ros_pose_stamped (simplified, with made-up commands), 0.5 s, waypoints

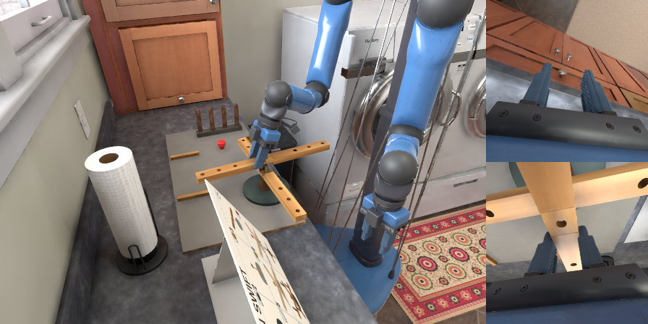R 499 74 142, 34 2 -94, -6 100 0, 33. L 302 422 69, 4 3 -100, -22 98 3, 45. Base. Camera 753 826 683, -22 -79 -56, -95 30 -4
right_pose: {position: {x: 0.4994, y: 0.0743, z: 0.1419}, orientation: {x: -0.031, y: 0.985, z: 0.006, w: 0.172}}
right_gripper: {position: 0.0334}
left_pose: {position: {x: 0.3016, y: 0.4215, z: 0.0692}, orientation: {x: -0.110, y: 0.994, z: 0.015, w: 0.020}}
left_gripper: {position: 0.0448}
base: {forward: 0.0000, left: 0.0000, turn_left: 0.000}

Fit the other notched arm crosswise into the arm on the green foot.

right_pose: {position: {x: 0.4993, y: 0.0739, z: 0.1180}, orientation: {x: -0.028, y: 0.985, z: 0.006, w: 0.172}}
right_gripper: {position: 0.0012}
left_pose: {position: {x: 0.3016, y: 0.4214, z: 0.0693}, orientation: {x: -0.110, y: 0.994, z: 0.015, w: 0.020}}
base: {forward: -0.0001, left: 0.0000, turn_left: 0.000}
